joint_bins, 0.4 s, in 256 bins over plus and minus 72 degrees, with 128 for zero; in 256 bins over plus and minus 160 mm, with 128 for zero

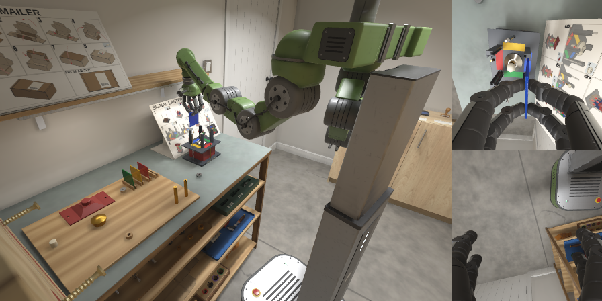R joints 73 -55 88 80 119 149 -43, 165 -464 89, 0 0 -100, 0 100 0, 126, tips 18 -74 147, 18 74 147, -18 74 147, -18 -74 147. L joints -2 46 43 29 125 153 -40, 669 135 250, 4 -15 -99, 95 31 -1, 0, tips 19 7 146, 18 -7 147, -18 -7 146, -18 7 146. Torso joints 747. Base. Camera -272 745 635, 66 -58 -48, -65 -76 3

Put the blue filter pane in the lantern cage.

128 128 128 128 128 128 128 255 128 128 128 128 128 128 128 128 128 128 128 128 127 129 124 130 131 124 128 0 128 128 128 128 128 128 128 128 128 128 128 128 128 128 128 128
